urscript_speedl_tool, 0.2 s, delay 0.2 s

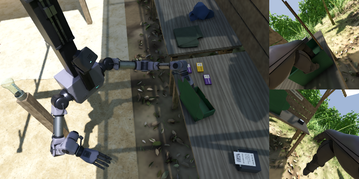R -329 1172 333, 40 91 -13, 86 -42 -28, 96, tips 15 -12 123, 26 105 124, 5 106 125, -16 106 122, -40 102 103. L 274 1288 869, 8 94 -32, -23 33 92, 6, tips 15 -32 124, 21 -54 125, 5 -53 125, -11 -52 122, -30 -57 109. Base. Camera 1346, -9 81 58, 99 11 0

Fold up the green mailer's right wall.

speedl(in_tool([0.000, 0.000, 0.000, 0.00, 0.00, 0.00]), a=5) # right
rq_move(0) # right
set_thumb([0.000, 0.000, 0.000]) # right
set_index([0.000, 0.000, 0.000]) # right
set_middle([0.000, 0.000, 0.000]) # right
set_ring([0.000, 0.000, 0.000]) # right
set_little([0.000, 0.000, 0.000]) # right
speedl(in_tool([0.065, -0.032, 0.012, 0.00, -0.24, -0.66]), a=5) # left
rq_move(255) # left
set_thumb([0.000, 0.000, 0.000]) # left
set_index([0.000, 0.000, 0.000]) # left
set_middle([0.000, 0.000, 0.000]) # left
set_ring([0.000, 0.000, 0.000]) # left
set_little([0.000, 0.000, 0.000]) # left
set_base([0.000, 0.000, 0.00])
